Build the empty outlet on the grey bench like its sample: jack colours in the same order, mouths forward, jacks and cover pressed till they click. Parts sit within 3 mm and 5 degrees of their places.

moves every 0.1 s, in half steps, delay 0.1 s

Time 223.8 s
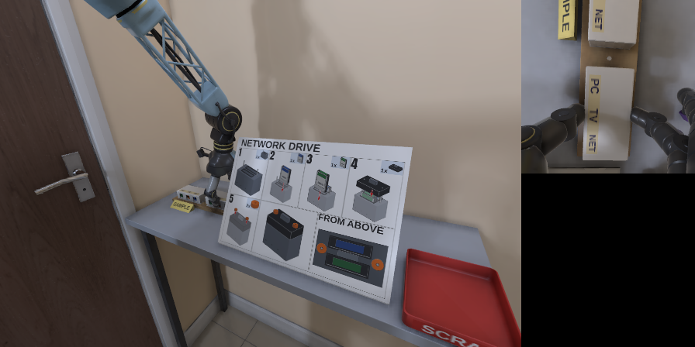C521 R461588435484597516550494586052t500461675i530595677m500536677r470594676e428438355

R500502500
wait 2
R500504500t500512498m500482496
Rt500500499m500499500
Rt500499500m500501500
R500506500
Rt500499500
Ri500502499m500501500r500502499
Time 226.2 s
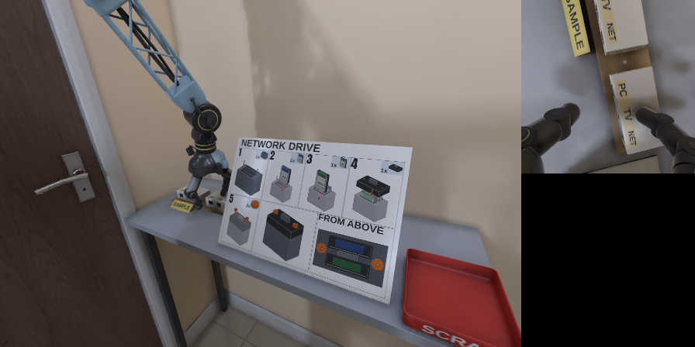C521 R452584426490597521571492570070t500452676i530625657m500546677r470625657e420427352

R500528500m500501501
R499528498
R499522496m500502503
R499504496
R500486497m500502504
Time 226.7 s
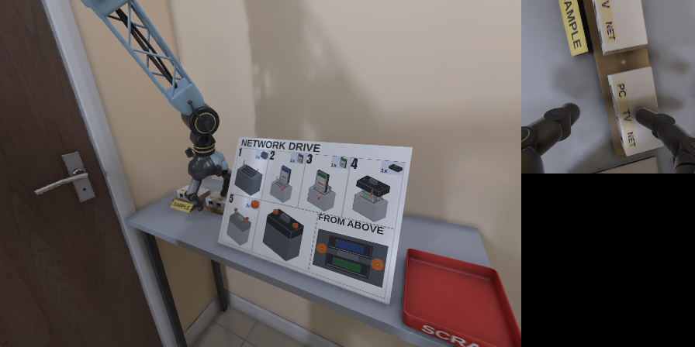C521 R452585426491597522571490570070t500452676i530625657m500546677r470625657e420427351

R500486500
R500490500m500500501
Rm500499499
R500500500498502501500
hold
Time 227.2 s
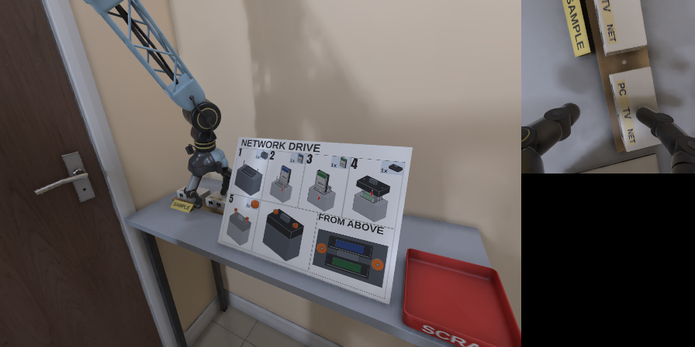C521 R452583426489597520571494570071t500452676i530625657m500546679r470625657e419426351

hold
R500476500t500498500m500501499
R499448496t500495500m500504499
R495418485m500504500
R492400475
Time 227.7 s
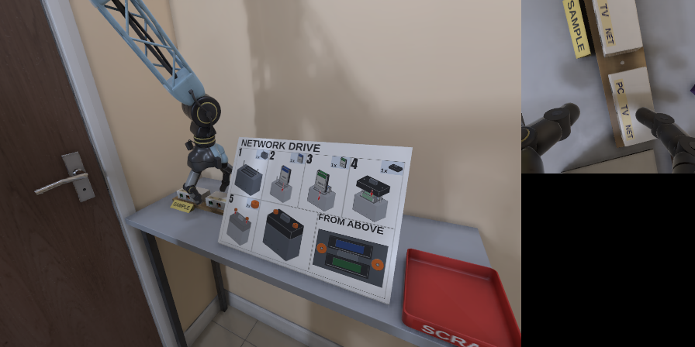C521 R452575426489597520572494570075t500450676i530625657m500548678r470625657e416419347

R491392468e463424448
R488396465m500501500
R489418472
R495446478
R498474489
